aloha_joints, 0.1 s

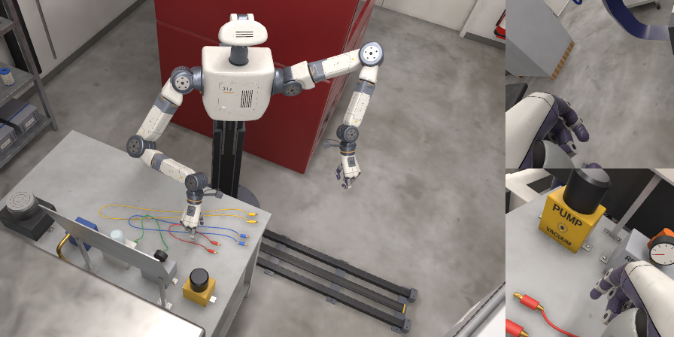R joints 27 35 -47 108 11 -80 75, 546 -173 91, 6 15 -99, 92 -39 -1, 48, tips 15 4 124, 15 90 125, 6 43 74, -10 40 66, -22 39 60. L joints -4 120 -32 128 36 -25 96, 417 435 232, 2 -9 -100, -96 -27 0, 14, tips 18 -27 107, 17 -68 108, 7 -44 75, -10 -40 66, -22 -39 60. Torso joints 852. Base. Camera 1475 -183 1681, -61 13 -78, 9 99 9
[-0.069, 2.093, -0.556, 2.234, 0.635, -0.430, 1.679, 0.15, 0.018, -0.027, 0.107, 0.017, -0.068, 0.108, 0.007, -0.044, 0.075, -0.010, -0.040, 0.066, -0.022, -0.039, 0.060, 0.473, 0.605, -0.814, 1.880, 0.195, -1.401, 1.315, 0.50, 0.015, 0.004, 0.124, 0.015, 0.090, 0.125, 0.006, 0.043, 0.074, -0.010, 0.040, 0.066, -0.022, 0.039, 0.060, 0.852, 0.000, 0.000, 0.000]

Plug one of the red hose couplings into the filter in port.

[-0.066, 2.092, -0.559, 2.235, 0.632, -0.430, 1.680, 0.14, 0.018, -0.027, 0.107, 0.017, -0.068, 0.108, 0.007, -0.044, 0.075, -0.010, -0.040, 0.065, -0.021, -0.039, 0.059, 0.505, 0.508, -0.849, 1.763, 0.134, -1.370, 1.332, 0.49, 0.015, 0.004, 0.124, 0.015, 0.089, 0.125, 0.006, 0.043, 0.074, -0.010, 0.040, 0.066, -0.021, 0.039, 0.060, 0.852, 0.000, 0.000, 0.000]
